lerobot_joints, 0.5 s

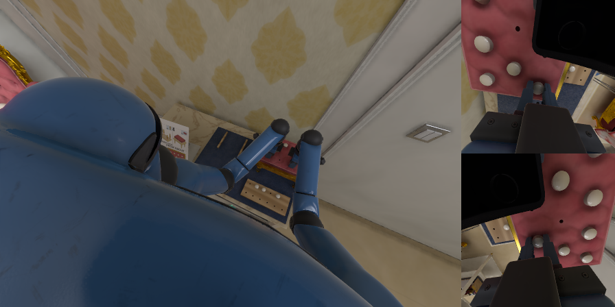R joints -22 25 82 -1 -107 -77, 555 -47 214, 0 0 -100, 99 14 0, 22. L joints -15 19 91 1 -109 -67, 538 80 214, 1 0 -100, -99 -14 -1, 22. Torso joints 831. Base. Camera 96 14 942, 39 29 -87, 57 -82 -1
{"right_j1.pos": -21.7, "right_j2.pos": 25.0, "right_j3.pos": 81.8, "right_j4.pos": -1.0, "right_j5.pos": -106.7, "right_j6.pos": -76.6, "right_grip.pos": 23, "left_j1.pos": -14.9, "left_j2.pos": 18.8, "left_j3.pos": 91.1, "left_j4.pos": 0.6, "left_j5.pos": -109.0, "left_j6.pos": -66.9, "left_grip.pos": 23, "t1.pos": 830.6, "forward.pos": 0.0, "left.pos": 0.0, "turn_left.pos": 0.0}

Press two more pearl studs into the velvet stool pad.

{"right_j1.pos": -21.6, "right_j2.pos": 25.4, "right_j3.pos": 78.8, "right_j4.pos": -0.9, "right_j5.pos": -104.5, "right_j6.pos": -76.7, "right_grip.pos": 0, "left_j1.pos": -14.8, "left_j2.pos": 19.0, "left_j3.pos": 88.4, "left_j4.pos": 0.7, "left_j5.pos": -106.8, "left_j6.pos": -67.0, "left_grip.pos": 0, "t1.pos": 829.2, "forward.pos": 0.0, "left.pos": 0.0, "turn_left.pos": 0.0}
